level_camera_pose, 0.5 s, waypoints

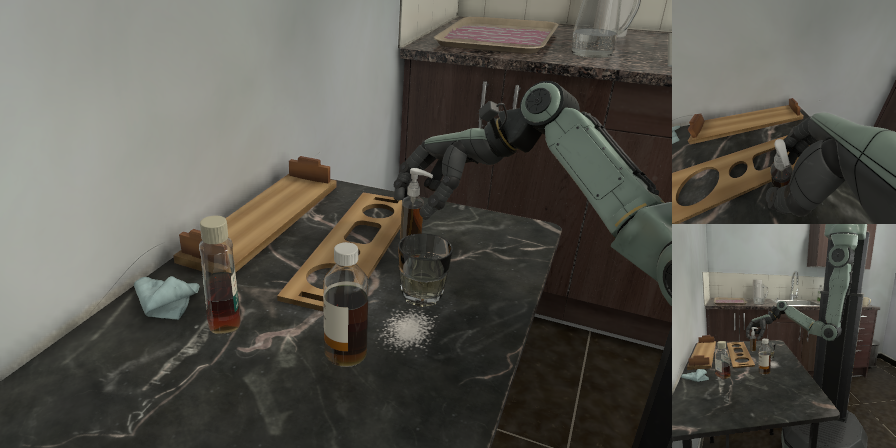R 137 459 934, -52 81 -28, -47 0 88, 47, tips 20 21 149, 31 88 150, 8 88 150, -14 48 80. Base. Camera 548, 0 47 88, 100 0 0
R534615484448581472453500588047t500500500i500500500m500500500r500500500 B500500500

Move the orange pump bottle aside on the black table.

R534616484448581472453500588031t500508500i500490500m500491500r500501500
